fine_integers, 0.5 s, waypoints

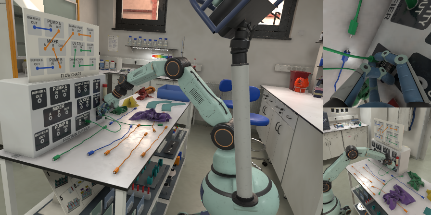R 685 -132 68, 57 12 -81, 82 -2 58, 21, tips 0 28 102, 12 -5 139, -11 -9 139. Base. Camera 10 928 455, 27 -93 -25, -95 -29 8
68524,-13208,6796,18971,19235,7284,2077,0,2825,10181,1215,-503,13941,-1078,-853,13854,0,0,0

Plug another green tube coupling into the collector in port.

68501,-13196,6877,18921,19183,7326,514,0,2799,10247,-877,-336,12881,948,-452,12836,18,-2,1
